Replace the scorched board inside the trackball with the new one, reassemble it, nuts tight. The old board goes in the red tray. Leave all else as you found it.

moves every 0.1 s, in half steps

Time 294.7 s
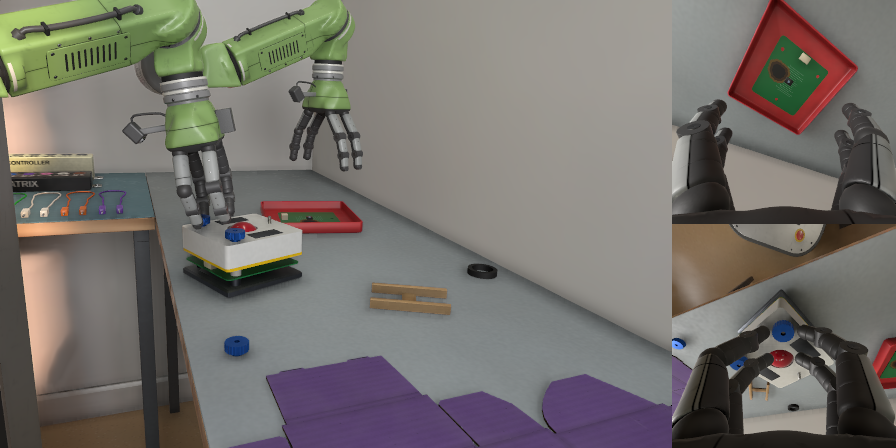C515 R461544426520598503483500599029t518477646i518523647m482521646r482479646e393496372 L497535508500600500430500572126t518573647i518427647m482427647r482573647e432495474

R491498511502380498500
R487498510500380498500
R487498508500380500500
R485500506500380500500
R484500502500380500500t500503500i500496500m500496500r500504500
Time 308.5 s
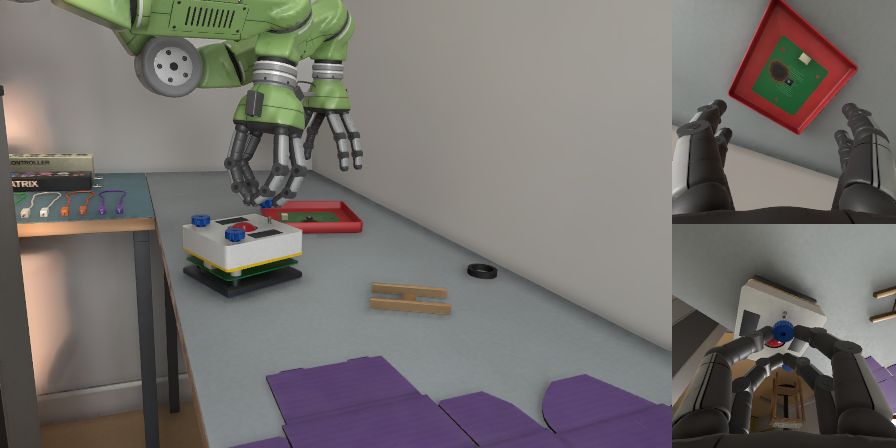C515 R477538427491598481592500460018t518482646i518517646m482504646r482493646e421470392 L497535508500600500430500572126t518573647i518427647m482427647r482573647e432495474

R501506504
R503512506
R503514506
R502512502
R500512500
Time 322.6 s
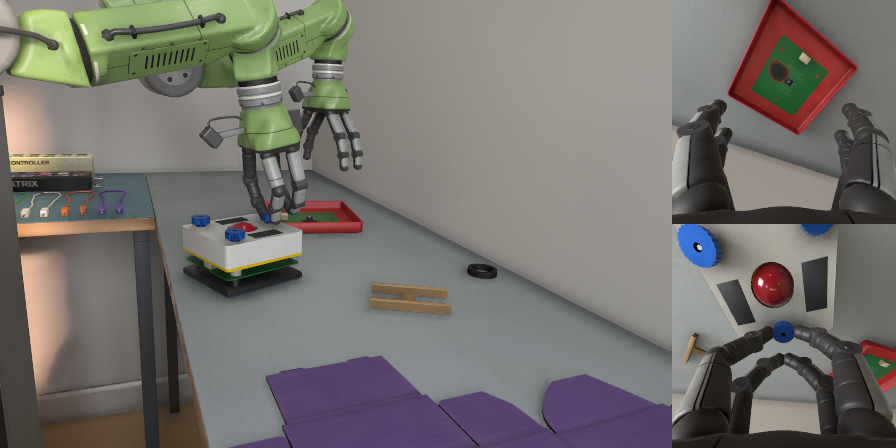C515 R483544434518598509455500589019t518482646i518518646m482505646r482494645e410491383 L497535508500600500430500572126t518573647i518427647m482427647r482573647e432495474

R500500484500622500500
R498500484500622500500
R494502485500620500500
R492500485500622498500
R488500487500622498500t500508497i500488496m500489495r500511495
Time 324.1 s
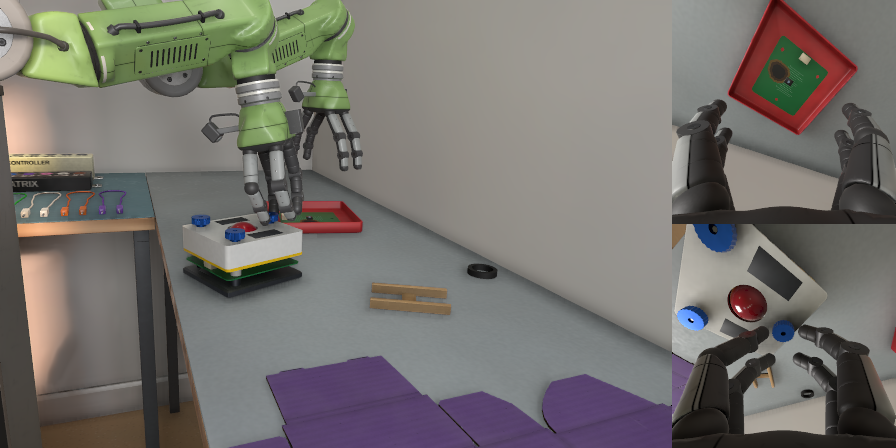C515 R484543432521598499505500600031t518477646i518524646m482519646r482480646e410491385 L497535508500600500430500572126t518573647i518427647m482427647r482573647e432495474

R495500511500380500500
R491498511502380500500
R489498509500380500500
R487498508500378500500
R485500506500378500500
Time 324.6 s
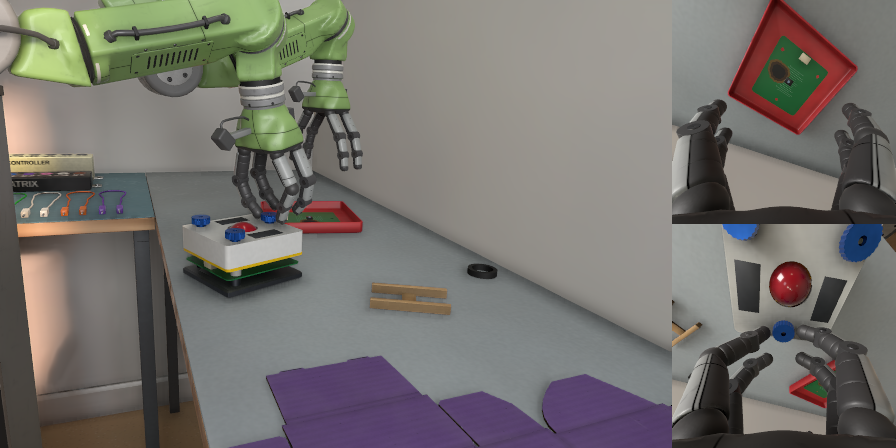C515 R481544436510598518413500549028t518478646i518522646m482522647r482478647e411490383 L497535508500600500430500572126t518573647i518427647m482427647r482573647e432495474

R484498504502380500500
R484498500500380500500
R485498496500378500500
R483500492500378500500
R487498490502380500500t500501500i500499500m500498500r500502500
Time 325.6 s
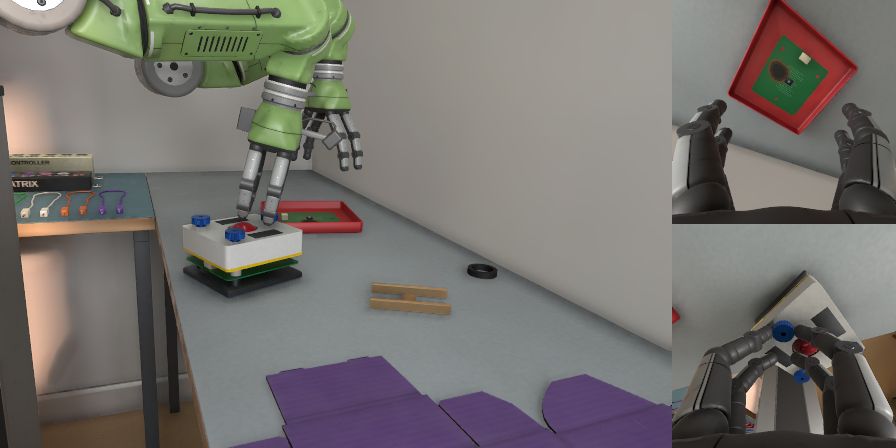C515 R475544432479598497513500401023t518481647i518519647m482514647r482484647e424478391 L497535508500600500430500572126t518573647i518427647m482427647r482573647e432495474

R504498485500378498500m500494500r500506500
R506498487500378498500m500494500r500506500
R507500489500384500500m500494500r500506500
R505500493500420500500r500506500
R501498496500466500500t500502500i500496499m500497498r500503499
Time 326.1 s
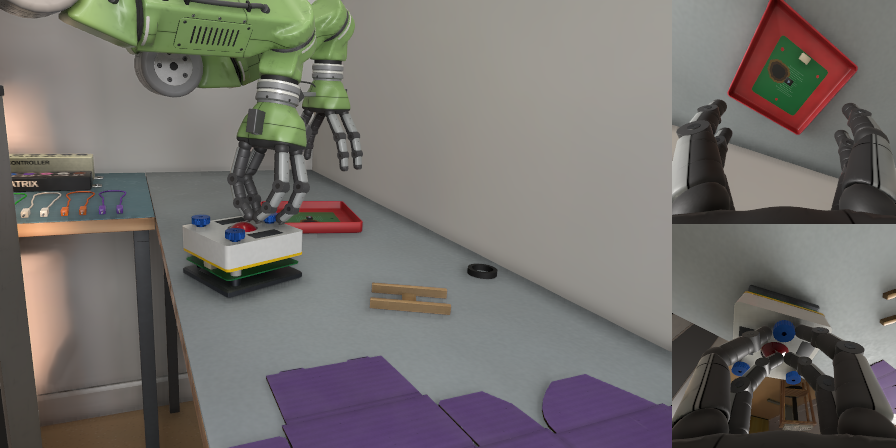C515 R478544429491598481590500457024t518479646i518520647m482506647r482492647e422474394 L497535508500600500430500572126t518573647i518427647m482427647r482573647e432495474

Rt500506498i500490497m500491495r500508496
Rt500510497i500485495m500486493r500513493
R498500500500504500500t500510496i500484494m500485492r500514492
R492498503500540500500m500485493r500514493e510488503 Le502502500
R489498506500586500500e514496498
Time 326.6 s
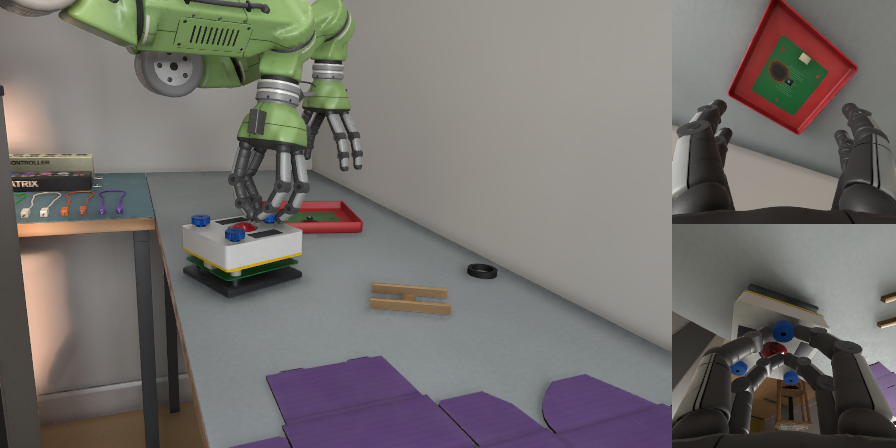C515 R477544429490598482587500450019t518482646i518518646m482505646r482494646e423473394 L497535508500600500430500572126t518573647i518427647m482427647r482573647e432495474

R487500508500614500500e513508494
R489500511500620500500
R492500513500620500500
R496500513500620500500
R500500514500620500500
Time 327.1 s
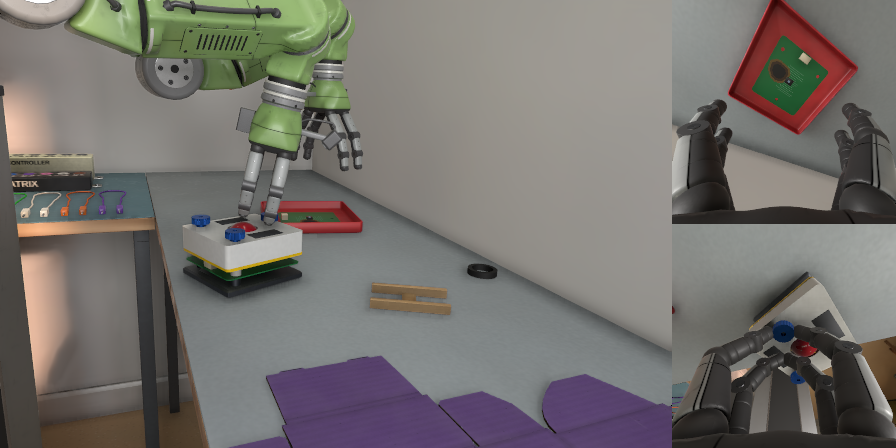C515 R475544432479598500498500400019t518482646i518517646m482505646r482494646e424478390 L497535508500600500430500572126t518573647i518427647m482427647r482573647e432496474

R502500514500622498500
R506500511500620498500
R507500509500620500500
R509500507500620500500
R513500504500622500500
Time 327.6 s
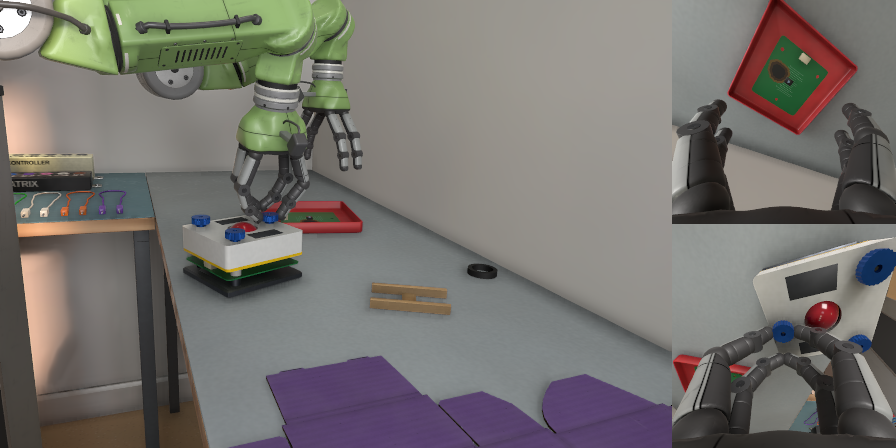C515 R478544436491598518410500457019t518482646i518517646m482505646r482494646e417486385 L497535508500600500430500571126t518573647i518427647m482427647r482573647e432496474

R512500502502622500500
R514498498502622500500
R511500494500622500500
R511500493500620500500
R509498489500620500500
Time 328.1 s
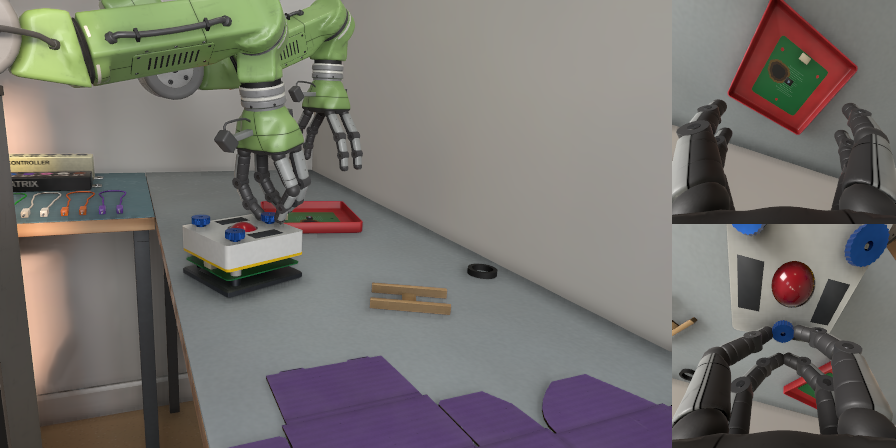C515 R482544436513598516422500562019t518482646i518517646m482505646r482494646e410491383 L497535508500600500430500572126t518573647i518427647m482427647r482573647e432496474

R506500487500620500500
R504500485500622500500
R500498484500622500500
R498498484500622500500
R494500485500622500500
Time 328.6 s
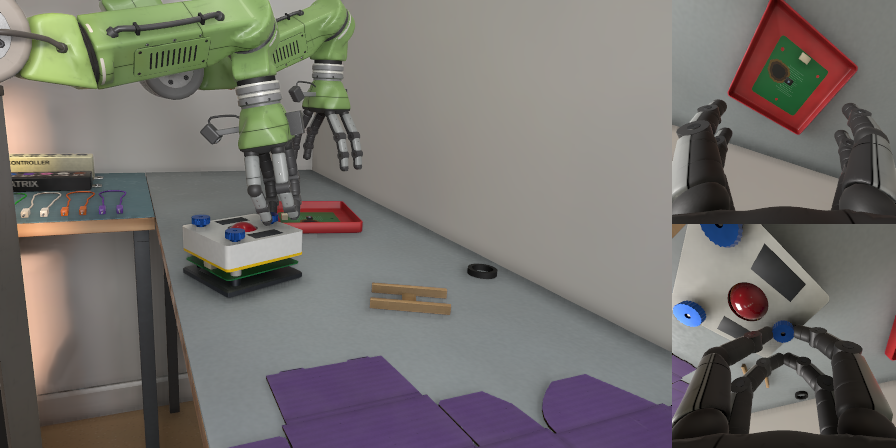C515 R484544432520598496520500598019t518482646i518517646m482505646r482494646e411491386 L497535508500600500430500572126t518573647i518427647m482427647r482573647e432496474

R490500485500620500500
R488498487500620500500t501508498i500488496m500488494r500512495
R487498490500620500500t500503499i500495498m500495498r500505498
R485496492500614500500t500499500i500501500m500501500r500500499
R492496497500542500500m500501500r500499500
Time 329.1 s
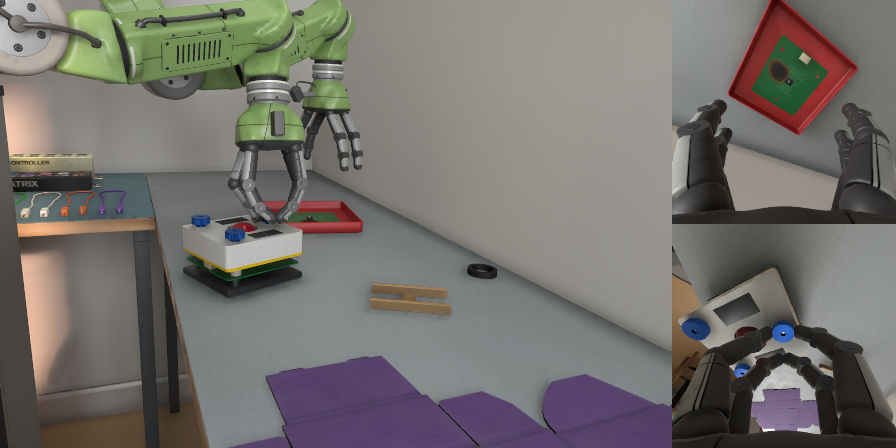C515 R481544428506598480596500527021t518481646i518518646m482506646r482493646e418489392 L497535508500600500430500572126t518573647i518427647m482427647r482573647e432496474

R504498501500448500500t500498500i500501500m500502500r500499500
R509498505500394500500t500498500i500502500m500502500r500498500
R507498507500380500500t500495500i500504500m500505500r500495500
R505498509500378500500i500505500m500510500r500489500
R506498511502378498500t500498500i500502500m500513500r500488500
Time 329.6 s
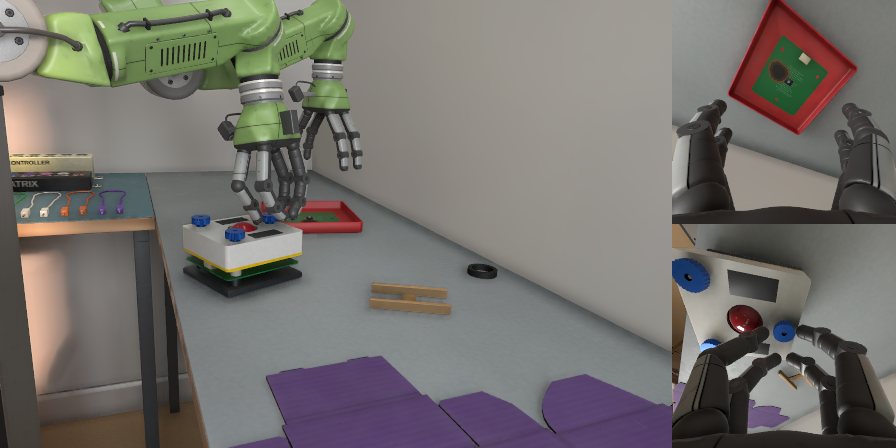C515 R483544430518598490547501588031t518476646i518522646m482511646r482487646e413491388 L497535508500600500430500572126t518573647i518427647m482427647r482573647e432496474

R504500514502380500500t500501500i500499500
R500500514500380500500t501503500m500506500
R496498513500380500500i500499500
R491498511500380500500e498492488
R487500510500378500500e505488491 Le500498500
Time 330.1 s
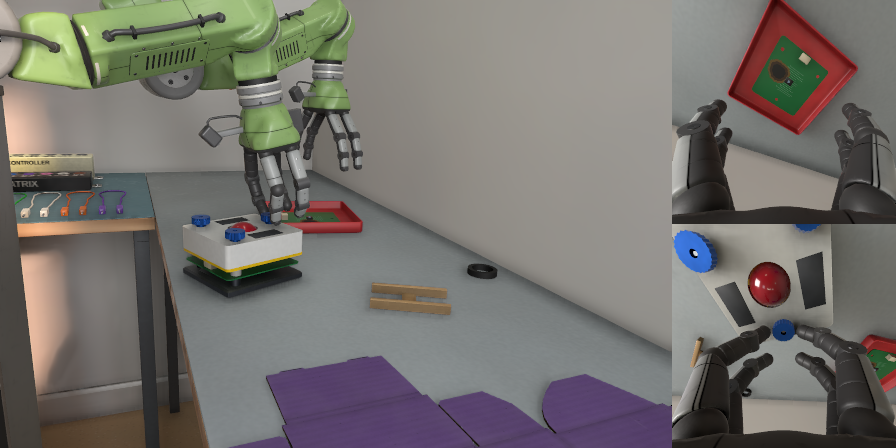C515 R483544435516598512442500582028t519478646i518522646m482521646r482478646e410491383 L497535508500600500430500572126t518573647i518427647m482427647r482573647e432496474

R485500508502378500500
R485500506502380500500
R486496502500380498500i500499500m500499500r500501500
R484498500500380498500t500504500i500496500m500495500r500504500
R483498496500380500500
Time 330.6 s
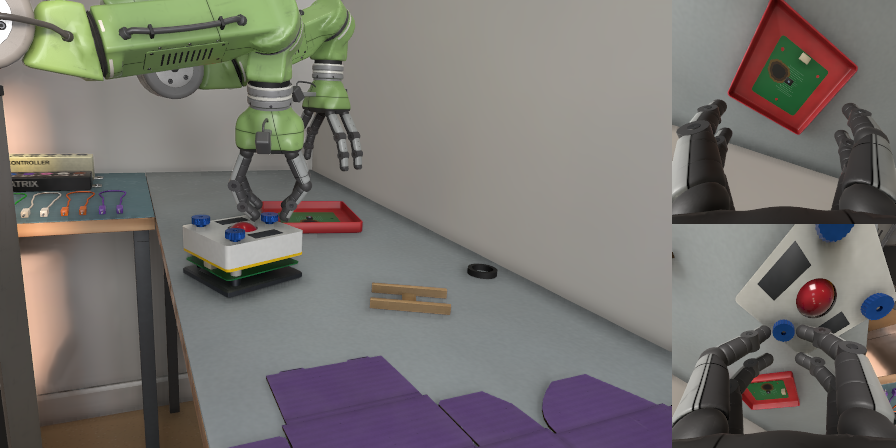C515 R479544437497598520401500485025t519479646i518521646m482520646r482479646e415488384 L497535508500600500430500572126t518573647i518427647m482427647r482573647e432496474

R485498492500378500500i500496500m500495500r500504500
R487498490500378500500t500498500i500501500m500495500r500504500
R488498487500378500500m500495500r500504500
R490498485500380500500m500495500r500504500
R494498485500380500500m500495500r500504500
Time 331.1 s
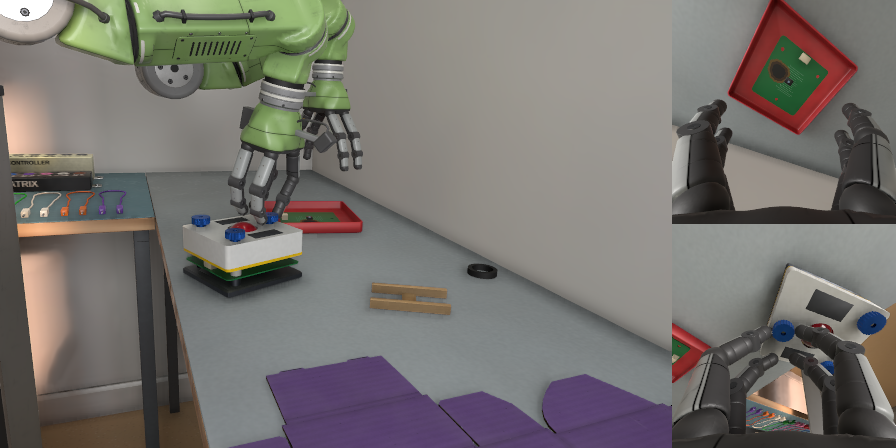C515 R475544434480598506469500405025t519479646i518520647m482513647r482485646e422480389 L497535508500600500430500572126t518573647i518427647m482427647r482573647e432496474

R498498484500378500500m500495500r500504500
R500498486500378500500m500495500r500504500e511464521 Le502502500
R502500486500380500500m500495500r500504500
R506500487500380500500m500496500r500504500
R509498489500386500500m500497500r500504500
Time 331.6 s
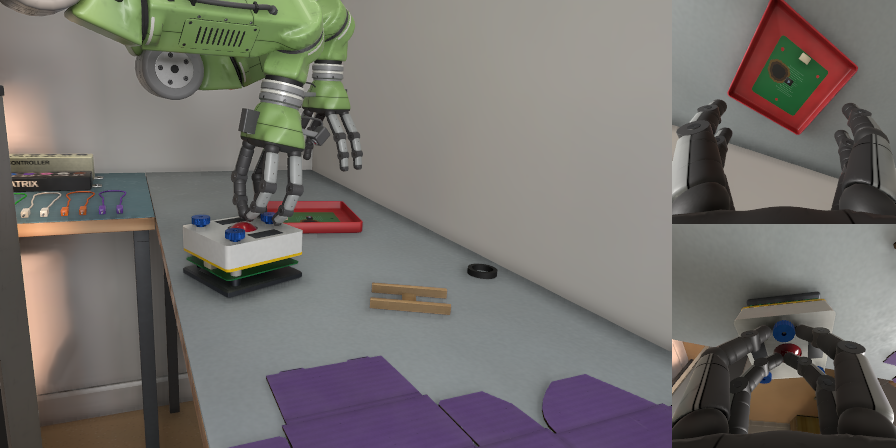C515 R477544429485598485571500430026t519479646i518521646m482506647r482491646e424473393 L497535508500600500430500571126t518573647i518427647m482427647r482573647e432496474

R501498496500458500500r500505500
R492500503500552500500t500503500i500495499m500495498r500504498
R489502507502606500500t500507498i500489497m500489495r500509495
R491500509500620500500t500510496i500484494m500483491r500514492
R491498511500622500500t500508497i500486495
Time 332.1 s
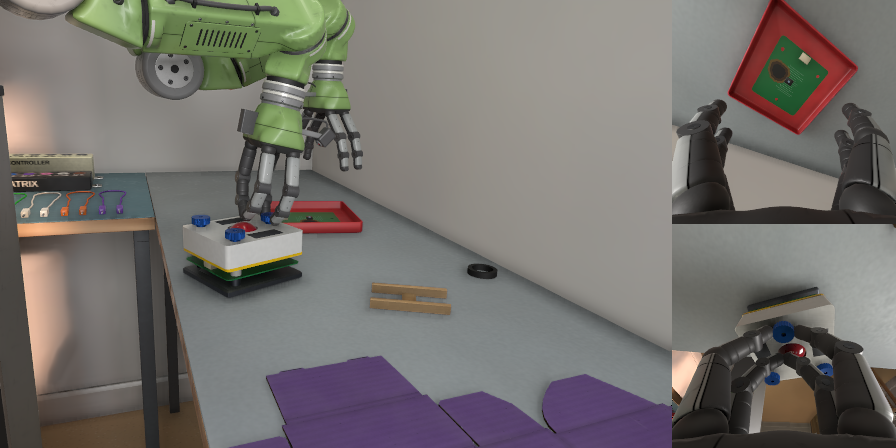C515 R476544431481598491541500409020t519482646i518518646m482504647r482493646e424475392 L497535508500600500430500572126t518573647i518427647m482427647r482573647e432496474

R494498515500622500500t500509497i500486495m500484492r500515493
R498498514500620500500
R502498514500620500500
R504498512500620500500
R507498509500620500500
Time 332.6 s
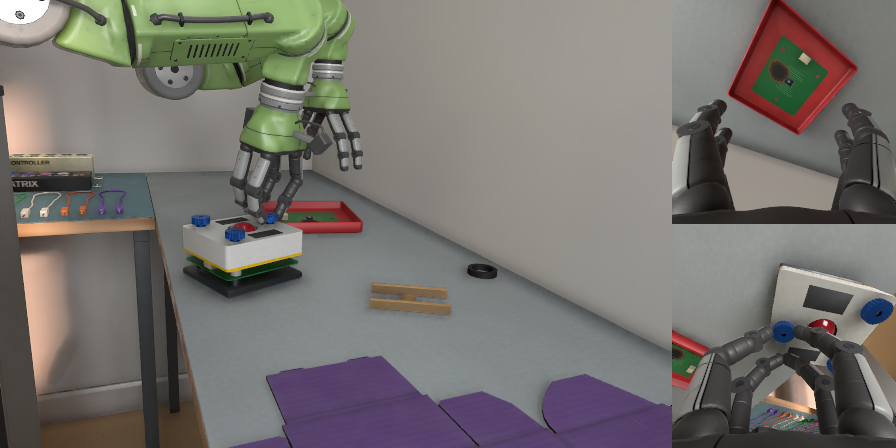C515 R476544435484598513437500423019t519482646i518518646m482504646r482493646e420483387 L497535508500600500430500572126t518573647i518427647m482427647r482573647e432496474

R509498509500622498500
R511498505500622498500
R512498502500622500500
R512498498500620500500
R512498496500620500500
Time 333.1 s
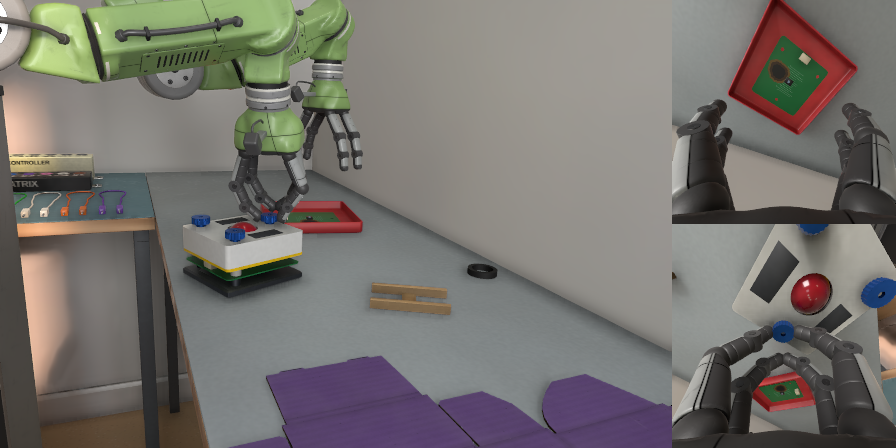C515 R480544436504598520402500522019t519482646i518517646m482504646r482493646e412489383 L497535508500600500430500572126t518573647i518427647m482427647r482573647e432496474

R511498493500622500500
R511498489500622500500
R506498487500622498500
R504498485500620498500
R502498484500620500500
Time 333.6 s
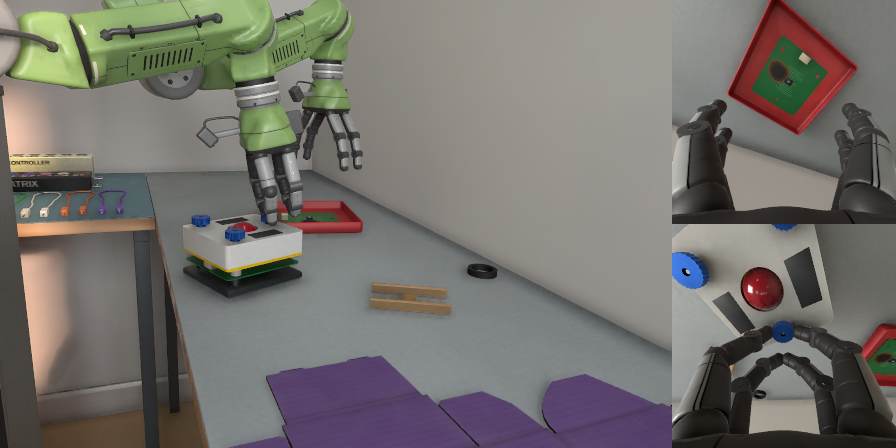C515 R483544433520598505476500597019t519482646i518517646m482504646r482493646e410491384 L497535508500600500430500572126t518573647i518427647m482427647r482573647e432496474

R498498484500622500500
R494498485500622500500
R492498485500622500500
R490498487500620500500
R487498490500620500500
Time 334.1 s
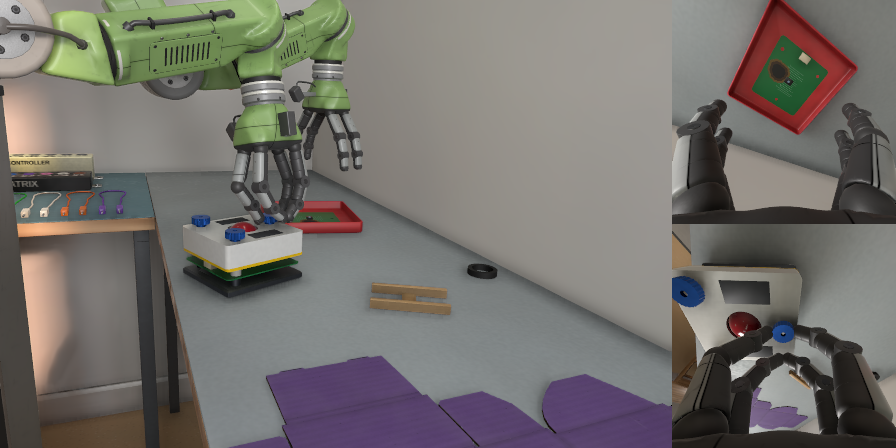C515 R482544429513598484576500565019t519482646i518517646m482504646r482493646e415489390 L497535508500600500430500572126t518573647i518427647m482427647r482573647e432496474

R485498492500618500500
R489498493500582500500
R493498495500536500500
hold
hold
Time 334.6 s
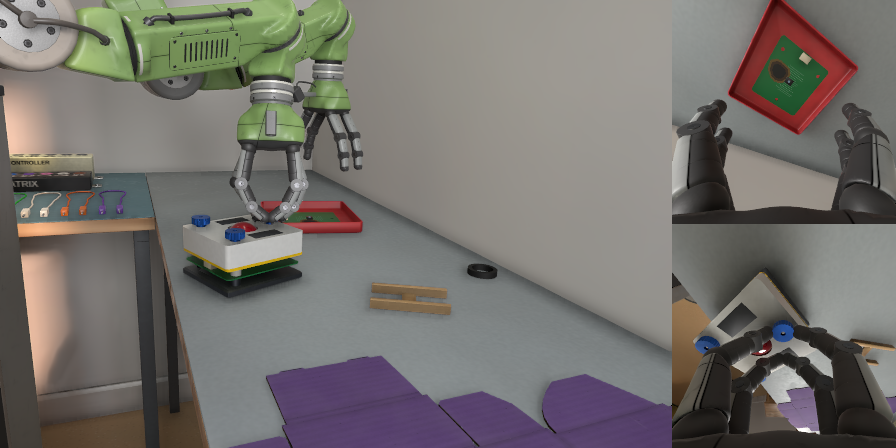C515 R480544428502598479599500511019t518482646i518517646m482504646r482493646e419488392 L497535508500600500430500572126t518573647i518427647m482427647r482573647e432496474

Rt500507497i500489496m500487493r500512494
R498496498t500503499i500495499m500494498r500505498
R498494498t500499500i500501500m500501500r500499500
R498492498500492500500t500499500
R504486499500450500500t500498500i500501500m500502500r500499500
R508482501502406500500t500501500i500499500m500499500r500501500
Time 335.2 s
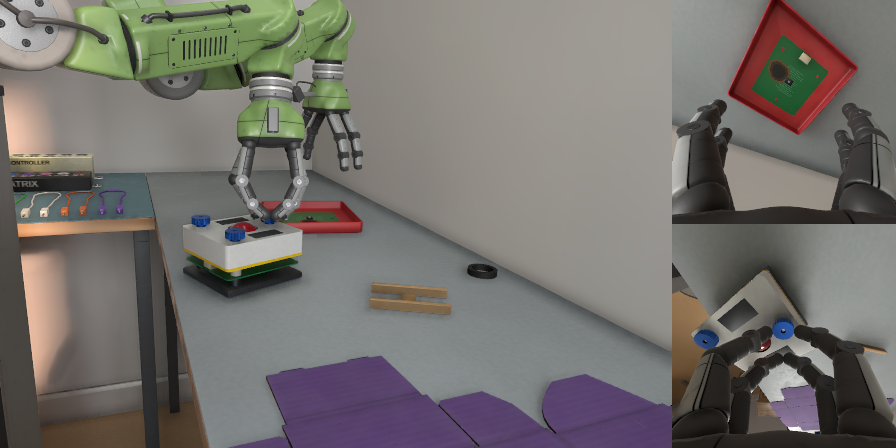C515 R481542428505598480597500526023t518480646i518519646m482506647r482491646e418488392 L497535508500600500430500572126t518573647i518427647m482427647r482573647e432496474

R509486505500384500500t500501500m500500499r500499500
R507490509500378500500i500498500m500506500r500493500
R506494511500378500500t500502500i500498500m500510500
R504498512500378500500t500503500r500494500
R502500512500380500500
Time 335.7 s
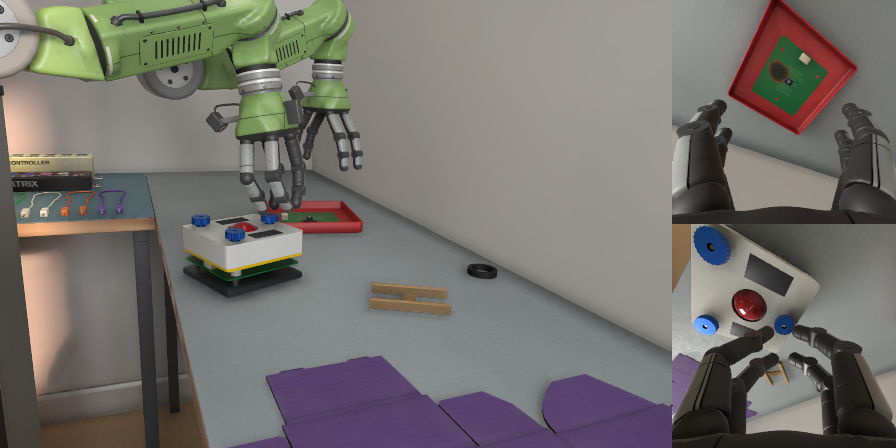C515 R483540431520598495521500598018t518483646i518517646m482514647r482485646e411490386 L497535508500600500430500572126t518573647i518427647m482427647r482573647e432496474

R498498512502380500500
R494498513502380500500t500500501m500501500
R491498511500378500500
R489500509500378498500
R487498508502380500500
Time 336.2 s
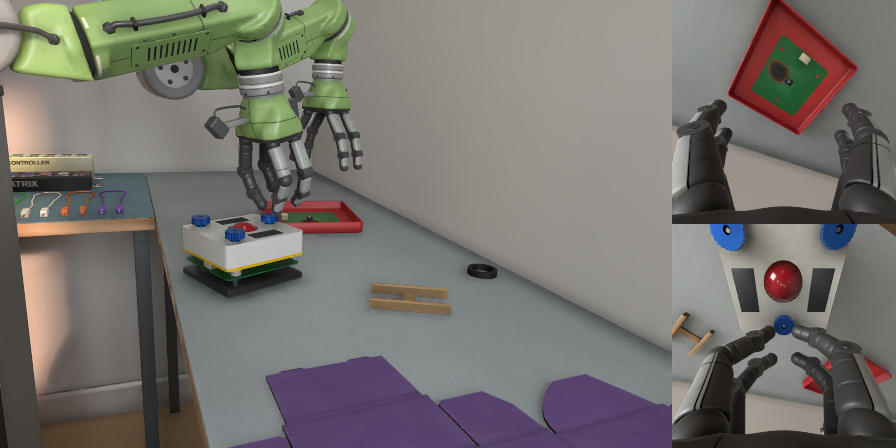C515 R482540435513598516422500562017t518483647i518517646m482516647r482484646e411490383 L497535508500600500430500572126t518573647i518427647m482427647r482573647e432496474

R484498504500380500500
R484498500500378500500
R484500498500378500500
R483498496500378500500
R485498492500378500500
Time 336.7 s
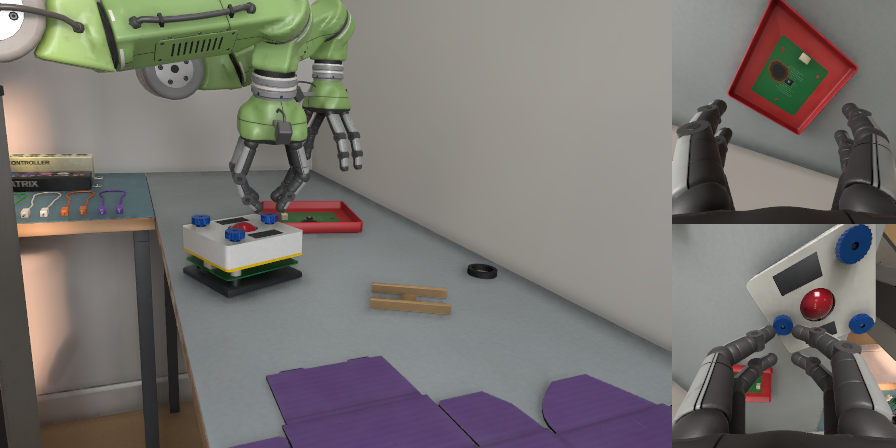C515 R478540436491598518409499458017t518483647i518517646m482516647r482484646e417485385 L497535508500600500430500572126t518573647i518427647m482427647r482573647e432496474

R486498488502378500500
R488498487502378500500
R492500487500386500500t500504500i500498501m500497500r500502501
R495504491500428500500t500506500i500496500m500495500r500504500
R495510495t500506500i500495500m500495500r500505500
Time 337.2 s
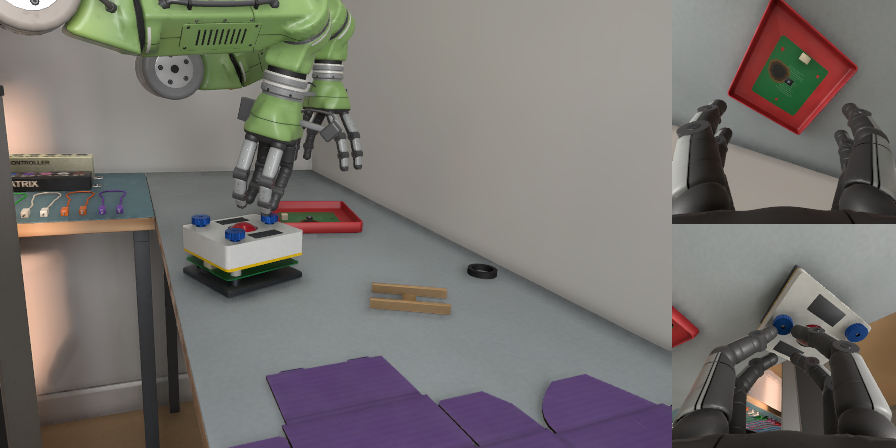C515 R475541433479598503484500401012t518487647i518515647m482514647r482485647e423478389 L497535508500600500430500572126t518573647i518427647m482427647r482573647e432496474

R498512496500496498500t500506500i500494500m500494500r500506500
R496514497t500501500i500498500m500494500r500505500
R495520495i500499500m500494500r500505500
R495524495m500495499r500506499
R493530493t500509496i500488495m500489494r500510495
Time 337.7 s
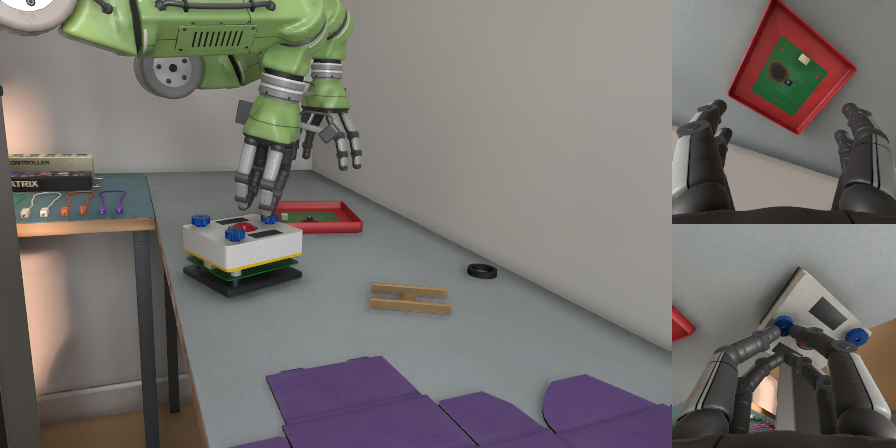C515 R475541433481598503486500401009t518489647i518514646m482506647r482492647e423479390 L496535508500600500430500572126t518573647i518427647m482427647r482573647e432496474

R493534493t501523488i500467482m500470480r500530481
R493534493499510504500t501535476i500452465m500457462r500543463
R493532495499522506500t501538473i500448459m500455458r500545458
R493532495501536506500r500545459
R494532497501546506500r500544460
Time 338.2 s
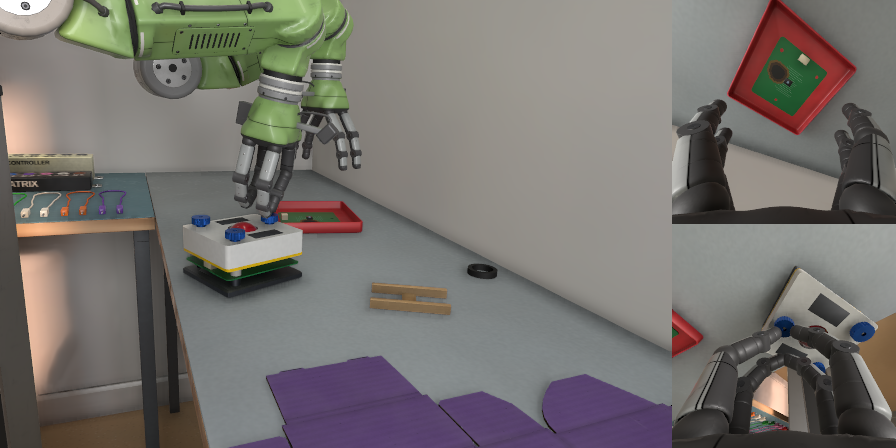C515 R475542434482598506472501404009t517490646i518515646m482504645r482495645e422480389 L496535508500600500430500572126t518573647i518427647m482427647r482573647e432496474

R494532497499534506500
hold
hold
R491532491501502506500
hold
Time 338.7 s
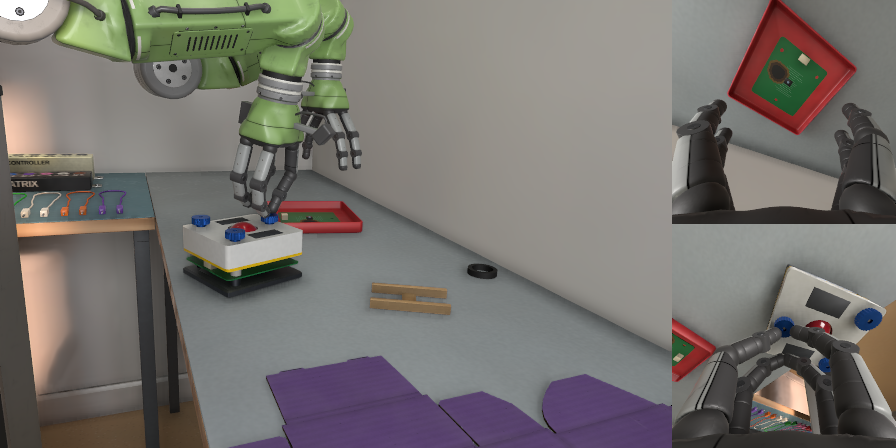C515 R476542434483598508458501409009t517490646i518515646m482504645r482495645e421481388 L496535508500600500430500572126t518573647i518427647m482427647r482573647e432496474

hold
R494532497501538506500
R498532500501574506500
R498532500501588506500
R500532498502590504500
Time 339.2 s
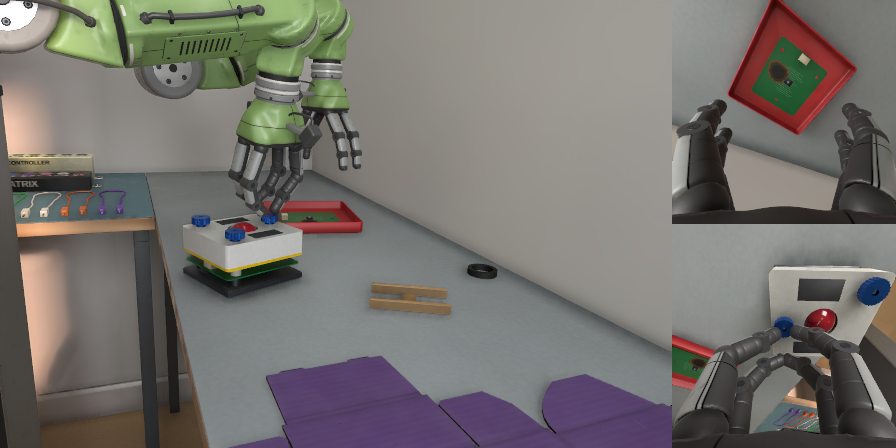C515 R477542436488598515425501434009t516490646i518515645m482504645r482495645e419484386 L496535508500600500430500572126t518573647i518427647m482427647r482573647e432496474

R502532498502592504500
R502532498503586506500
R498532496503554506500
R493532495502522504500
hold
